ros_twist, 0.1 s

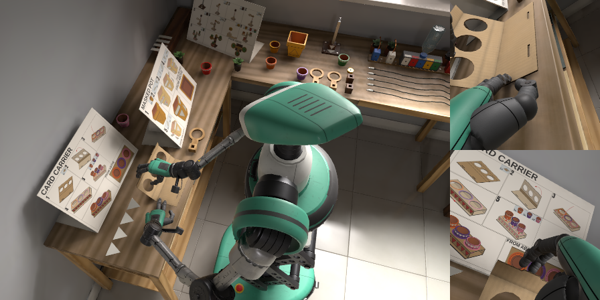R 530 -58 861, 53 14 -83, 85 -14 51, 48, tips 15 22 124, 24 86 125, 7 86 125, -10 41 60, -22 40 55. L 436 75 744, 3 -4 -100, -29 96 -5, 46, tips 52 -87 76, 25 -141 100, 3 -154 101, -10 -38 59, -21 -38 55. Base. Camera 45 567 2153, 13 -54 -83, -97 -23 0

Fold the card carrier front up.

right_twist: {linear: {x: 0.000, y: 0.000, z: 0.000}, angular: {x: -0.01, y: 0.03, z: 0.00}}
right_gripper: {position: 0.052}
right_thumb: {thumb_x: 0.003, thumb_y: -0.013, thumb_z: 0.001}
right_index: {index_x: 0.000, index_y: -0.013, index_z: 0.000}
right_middle: {middle_x: -0.010, middle_y: -0.001, middle_z: 0.000}
right_ring: {ring_x: 0.000, ring_y: -0.002, ring_z: 0.011}
right_little: {little_x: 0.000, little_y: 0.000, little_z: 0.000}
left_twist: {linear: {x: 0.000, y: 0.000, z: 0.000}, angular: {x: 0.00, y: 0.00, z: 0.00}}
left_gripper: {position: 0.031}
left_thumb: {thumb_x: 0.000, thumb_y: 0.000, thumb_z: 0.000}
left_index: {index_x: 0.019, index_y: 0.001, index_z: 0.006}
left_middle: {middle_x: 0.013, middle_y: -0.004, middle_z: 0.001}
left_ring: {ring_x: 0.000, ring_y: 0.000, ring_z: 0.000}
left_little: {little_x: 0.000, little_y: 0.000, little_z: 0.000}
cmd_vel: {linear: {x: 0.000, y: 0.000}, angular: {z: 0.00}}
